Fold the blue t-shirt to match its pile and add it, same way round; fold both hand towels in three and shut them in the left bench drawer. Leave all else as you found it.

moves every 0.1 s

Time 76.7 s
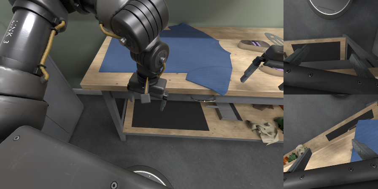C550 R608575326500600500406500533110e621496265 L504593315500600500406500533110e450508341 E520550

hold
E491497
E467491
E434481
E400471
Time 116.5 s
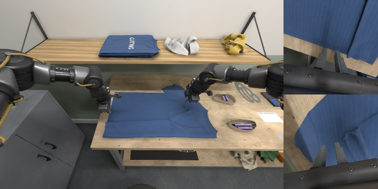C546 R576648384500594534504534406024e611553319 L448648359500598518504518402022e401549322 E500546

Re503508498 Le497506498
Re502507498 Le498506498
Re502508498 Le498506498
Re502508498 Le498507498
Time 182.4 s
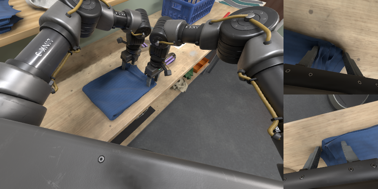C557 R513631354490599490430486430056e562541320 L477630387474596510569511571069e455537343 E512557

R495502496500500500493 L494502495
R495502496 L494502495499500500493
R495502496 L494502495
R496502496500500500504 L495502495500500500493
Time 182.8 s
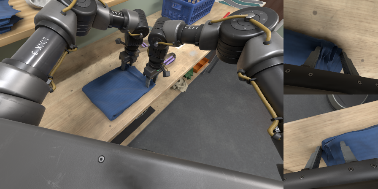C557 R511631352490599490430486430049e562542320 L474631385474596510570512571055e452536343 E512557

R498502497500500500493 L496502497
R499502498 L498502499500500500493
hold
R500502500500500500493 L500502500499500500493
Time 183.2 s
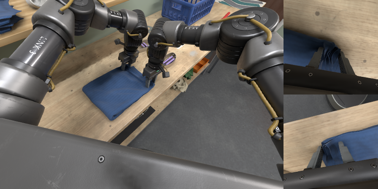C557 R511631351490599490430486430043e562542320 L474630384473596510570512571042e451536343 E512557

R500502501500500499493
R501502501500500499493 L500503500500500500493
R501502501500500500493
R501502501500500500493 L500503501500500500493
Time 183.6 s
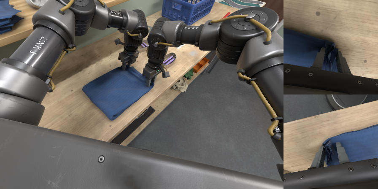C557 R511631351490599490430486430030e562542320 L474630384473596510569512571030e451536343 E512557

R501503501500500499493
L500503501500500499493
R501503500500500499493
L500503501500500500493
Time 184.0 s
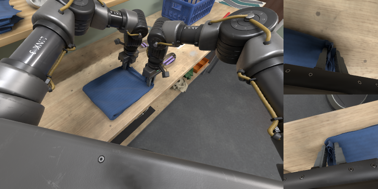C557 R511631351490599490430486430020e562542320 L474630384473596510569512571020e451536343 E512557

R502503501500500500493 L501503501500500500500
L501504501500500500493
R502503501500500499494
hold
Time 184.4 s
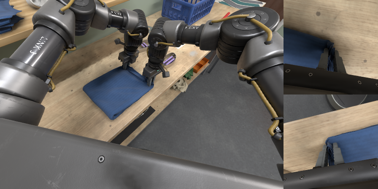C557 R511631351489599490430486430015e562541320 L474630384473596510569513571014e451536343 E512557

R501504501
L501504501500500499495
R501504501500500500495
L500504502500500500504
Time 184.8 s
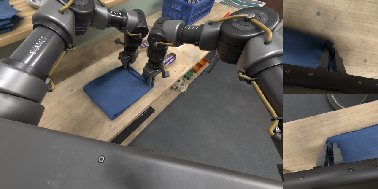C557 R511631352489599490430486430014e562541320 L474630384473596510569512571013e451536344 E512557

R502504501500500499504
R502504501500500499490 L501504502500500500490
R501500500 L500501501501500499500
R500496500501500498495 L500496501502500497495
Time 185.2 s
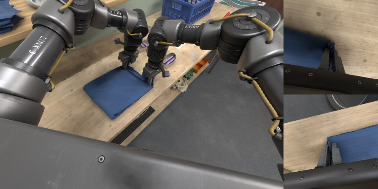C557 R511630351490599491430486429009e562541320 L473629384473596510570512571010e451535343 E512557

R499490499503500497495 L499490500503500496495
R496483496504499496500 L497483498503499496495e481481499
R495478494505499496500 L495478495503499496500
R494476492505499497500 L495476494503499497500
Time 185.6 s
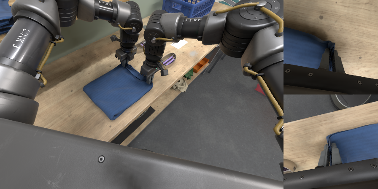C557 R509623349495600497431494428008e562536319 L472623382479597514569505572009e443529342 E512557

R494477492504498498500e499479496 L496477494503498497500
R495477493504498498500 L495478495502498497500
R495478493504499499500e498477495 L494479494501498497500
R494478492503499500500e499475494 L494478493e487480494
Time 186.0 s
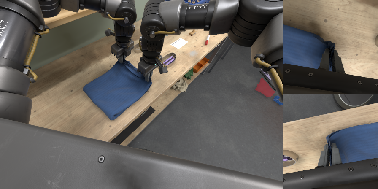C557 R507613346497600503432500427008e561527317 L470613380482597517568500574009e435522341 E512557

R494478490502499500500e500476494 L493478491501499499500e492476492
R494478489502499501500 L493479490501499500500e493476491
R495478489502498502500 L493479489501498500500
R495479490502498501500 L493479488
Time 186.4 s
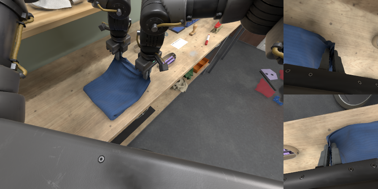C557 R504604342495600506434501425008e562518315 L467604376483597518566498575009e431513337 E512557

R495480490502499501500 L493479487
R494480489502499501500 L492479486500499501500e492482491
R495483490502499501500 L493483487e495481490
R497487492502499501500 L496487490501499500500e497483491
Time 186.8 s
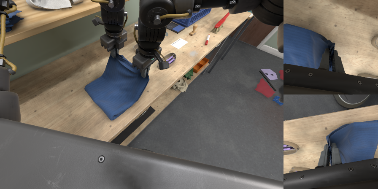C557 R502596338494599509435503424008e563513313 L465597370482597518566498575009e428505334 E512557

R499492495 L498493494e498490494
L499497498500499500500
hold
hold
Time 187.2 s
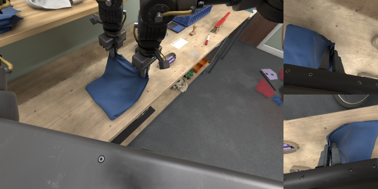C557 R502595337493599510435503424008e564511312 L464595369482597518565498576009e427503332 E512557

hold
hold
hold
hold
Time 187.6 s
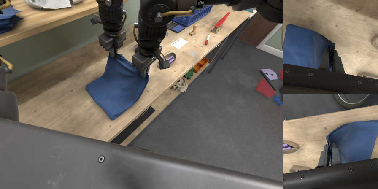C557 R502595337493599510435503424008e564511312 L464595369482597518565498576009e427503332 E512557

R502494498501499500500 L500494496501499500500
R504487496503498499500 L499487492502498499500
R507479494505496499500e506478490 L499478486504496498500
R509474492506495498500e507468484 L500473482505495498500
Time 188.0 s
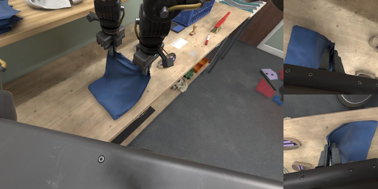C557 R504589335493599514438507422008e565507310 L464589365483596521562494578009e425500329 E512557

R510470491506495498500e508466481 L501470481506495498500e496471480
R510470491506495498500e510472483 L502471482505495498500e499470477
R510471492506494499500e511477484 L503471484505494498500
R510471493506494498500 L504471485505494498500
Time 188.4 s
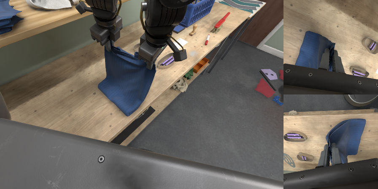C557 R508577332494597523445516418008e569495303 L465577358484595528556486582009e423488322 E512557

R509471493505495498500 L505471486505495498500e501478480
R509471492506495498500 L506471486505495498500e505474475
R510471492506494497500 L509471487506495497500e504475475
R511471493507494495500e504474475 L511471488506495495500e500481479
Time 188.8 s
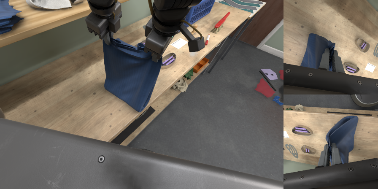C557 R512565329495595531452525416008e574486296 L468565353485593535549477584009e424479312 E512557

R513471496507494494500e500469470 L513471490507494493500
R514472498507494492500e500473471 L512472491507494491500
R516472500507494492500e503479475 L512472491507495491500
R519472502508494492500e505483477 L514472491507495491500
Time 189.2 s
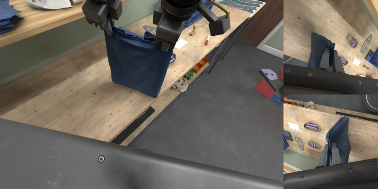C557 R519553329502591541463538415008e575476284 L473553349493590543539463584009e422473304 E512557

R522471505508494492500e507484477 L516471491508495491500
R524471506508495492500 L517471491508495491500
R524471507508495492500 L517471491508495490500
R522473507508494492500 L516473492507495491500
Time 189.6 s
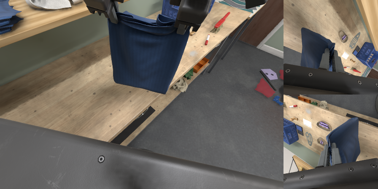C557 R528541332508586551474551418008e578470276 L480541345501585553527449582009e420468297 E512557

R519477506507495493500 L513477494506495492500
R514484505505497495500 L511483496504496494500
R508491503 L506491499
R503497502501499499500 L502497500501500499500
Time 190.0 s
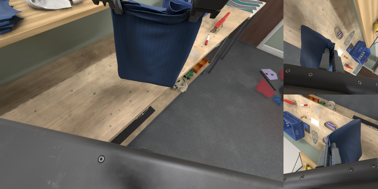C557 R533535333510582556481557420008e581467271 L484535344504582557520444580009e421466293 E512557

hold
R499500500
hold
hold
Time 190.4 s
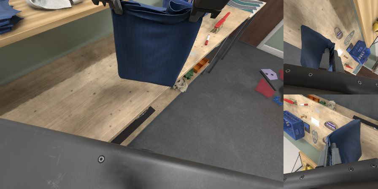C557 R533535333510582556481557420008e581467271 L484535344505582557521443580009e421466293 E512557

hold
R500499499 L500499500
L500499500
hold
hold
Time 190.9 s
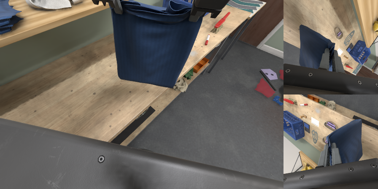C557 R533535333510582556481557420008e581467270 L484535344505582557521443580009e421466293 E512557

hold
R501499500 L500499500
R500495500e499494498 L500495500e501494497
R500489500e499488499 L500489500e501488497
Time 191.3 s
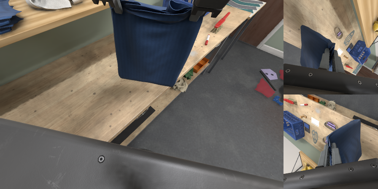C557 R533535333510582556481557420008e581467270 L484535344505582557521443580009e421466292 E512557

R500483499e499482500 L500483499e500482499
R500479499e500479500 L500478499e500479500
R500474499e499477498 L500474499e500477499
R501473500e499477498 L500473500e499477498
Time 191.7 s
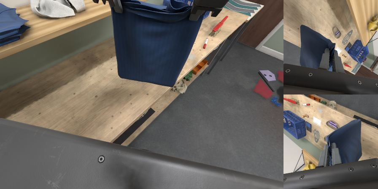C557 R533534333510582557481557420008e581467270 L484534344505582557521443580009e421466292 E512557

R501476499e500478499 L500476500e500478499
R500478499e500479500 L500478500e500478500
R500478500e499478500 L500478500e500478500
R500478500e499478500 L500477500e500478500
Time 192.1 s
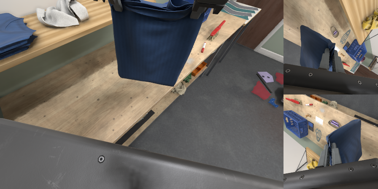C557 R533533333510582556481557420008e581467269 L484534344505582557521443580009e421465292 E512557

R500478500e499478500 L500477500e500478500
R500478500e499478500 L500478499e500478500
R500478500e499478500 L500478499e500478500
R500477499e499478500 L500477500e500478500
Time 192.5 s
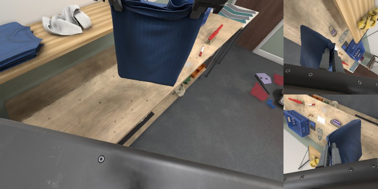C557 R533533333510582556481557420008e581467269 L484533344505582557521443580009e421465292 E512557

R500479499e500479500 L500478500e500479500
R500479500e500479500 L500479500e500479500
R500479500e499479500 L500479500e500479500
R500479500e499479501 L500479500e500478500
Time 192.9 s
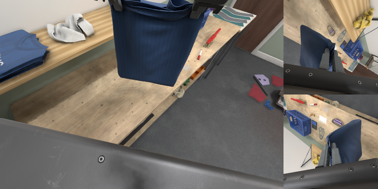C557 R533533333510582556481557420008e581467269 L484533344505582557521443580009e421465292 E512557

R500479500e500478500 L500479499e500478500
R500480499e500478501 L500479499e500478500
R500482499e500479502 L500482500e500479502
R501487499e500483503 L499487500e500483502
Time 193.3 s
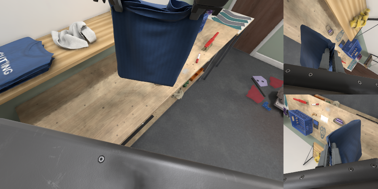C557 R533534333510582557481557420008e581467270 L484534344505582557521443580009e421466292 E512557

R501494500
L500498500
R500499501
hold
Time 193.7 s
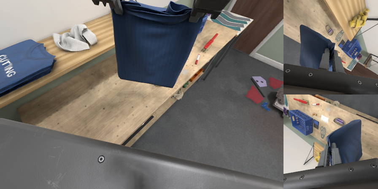C557 R533535333510582556481557420008e581467270 L484535344505582557521444580009e422466292 E512557

hold
hold
R500499499
B494500500
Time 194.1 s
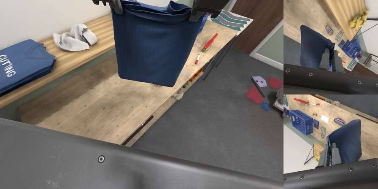C557 R533535333510582556481557420008e581467270 L484535344505582557521443580009e422466292 E512557

B481500500
B469500500
B466500500
B476500500
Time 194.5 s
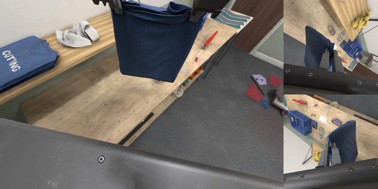C557 R533535333510582556481557420008e581467269 L484535344505582557521444580009e421466291 E512557

B490500501
B499500506
B501500514
B501500523
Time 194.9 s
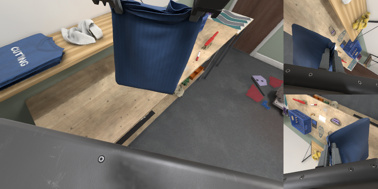C557 R533535333510582557481557420008e581467270 L484535344505582557521443580009e421466292 E512557

L498500500 B501500532
R495495490 B500500540
L494495489502499499500 B499500547
R497498495 B499500553
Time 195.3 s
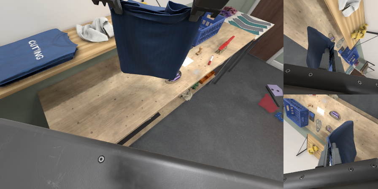C557 R533535333510582557481558420008e581467271 L484535344505582557520443580009e422466293 E512557

B500500560
B501500565
R501502505 B501500570
B500500575
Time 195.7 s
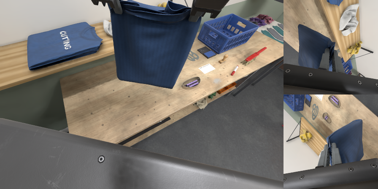C557 R532536333510582556481557420008e580467269 L484535344504582557520443580009e420466291 E512557

L496498495 B500500578
B500500581
B500500584
B500500586
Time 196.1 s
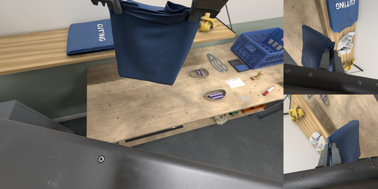C557 R532535333510582557481558420008e581467271 L484535344505582558520443580009e422466293 E512557

B500500586
B500500585
B500500584
B500500582
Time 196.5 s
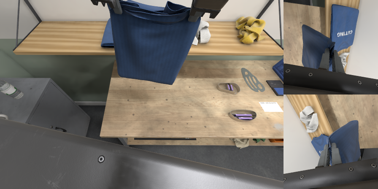C557 R532535333510582556481557420007e580467270 L483535344504582557520443580009e421466292 E512557

B500500580
L500499499 B500500577
B500500571
B500500567
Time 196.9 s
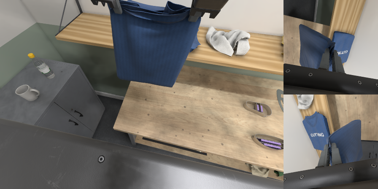C557 R532535333510582557481557420007e581467270 L484535344505582558520443580009e421466292 E512557

B500500562
R501499499 B500500556
L500499499 B500500549
B500500541
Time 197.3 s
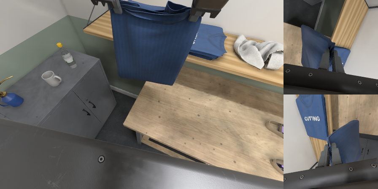C557 R532535333510582557481557420007e581467270 L484535344505582557520443580009e421466292 E512557

B500500534
L502500500 B500500526
L503500500 B500500518
R503500499 B500500510
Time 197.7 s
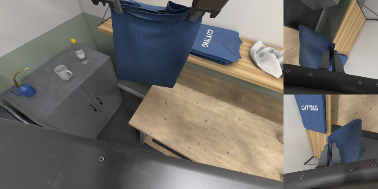C557 R532535333510582557481557420007e581467270 L484535344505582558520443580009e422466292 E512557

B504500503
B514500499
L501500501 B522500499
L501502506499500500500 B521500500
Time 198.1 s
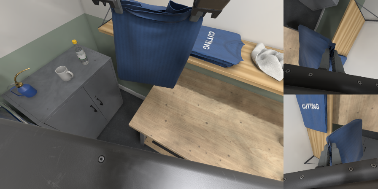C557 R533535333510581557481558421007e582467272 L484535344505581558520442579009e422466294 E512557

L501502507 B512500500
hold
hold
hold
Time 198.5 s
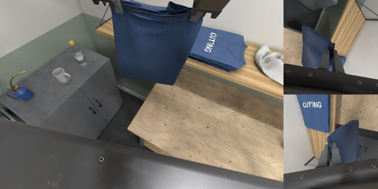C557 R533536333510582556481557420007e581467268 L484535344505582557520444580009e421466290 E512557

hold
hold
hold
hold
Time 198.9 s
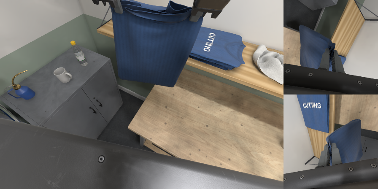C557 R533535333510582557481558420007e581467270 L484535344505582557520443580009e421466292 E512557

hold
hold
hold
hold
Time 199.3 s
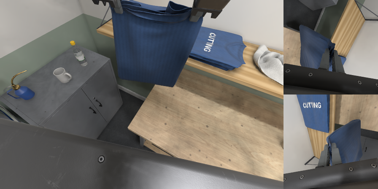C557 R533535333510582557481558420007e582467271 L484535344505582557520443580009e422466293 E512557

E497498
E480485
E451461
E421437
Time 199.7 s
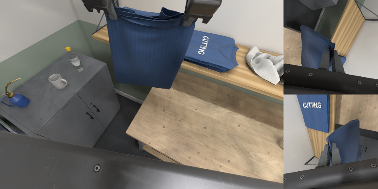C554 R526536334506582557487557419007e579468274 L476536342501582557515443581009e417467285 E508554

E403423
E407426
E433446
hold
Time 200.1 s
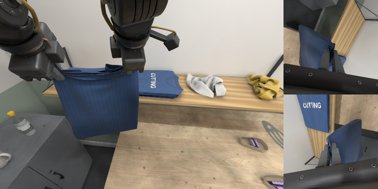C537 R486542333485582556518558420007e557474298 L437542322479582554484443581009e403473248 E486537

hold
hold
hold
hold
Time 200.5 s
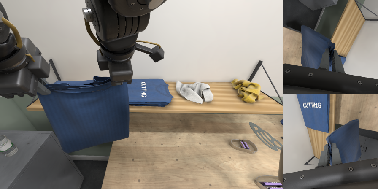C534 R481543331482582555522557421007e554475299 L433543318477582552479443580009e403474242 E483534

hold
hold
hold
hold
